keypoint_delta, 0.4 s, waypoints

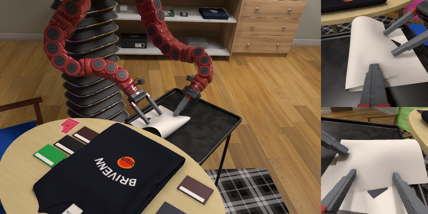R 13 771 996, 67 54 -51, -61 -1 -79, 80. L 118 765 1026, -58 56 -59, -72 0 69, 0. Camera 1535, 3 58 81, 100 -6 0

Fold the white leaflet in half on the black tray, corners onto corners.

R500509500499505502500505502 L500500501497500503503500496
